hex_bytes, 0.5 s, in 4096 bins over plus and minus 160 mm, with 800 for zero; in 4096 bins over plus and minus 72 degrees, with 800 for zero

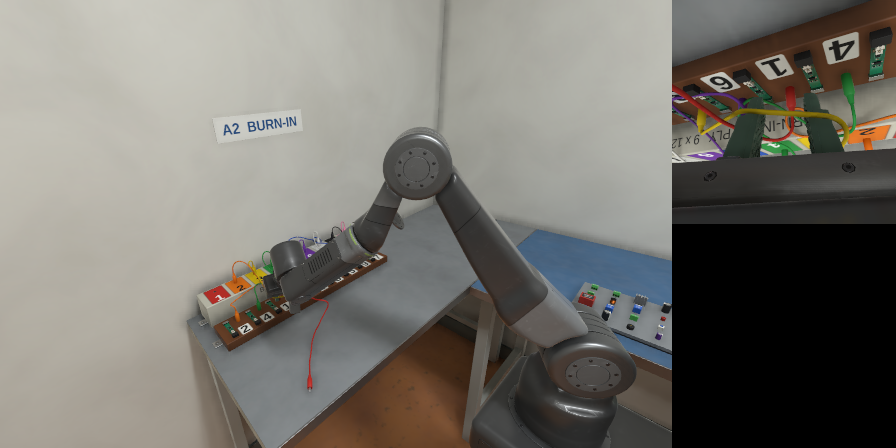R -185 517 725, -25 80 54, -91 0 -41, 32. Base. Camera 1406, -3 39 92, 100 7 0

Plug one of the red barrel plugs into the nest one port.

A527B96BA804A4E86CA9780E7F57FB
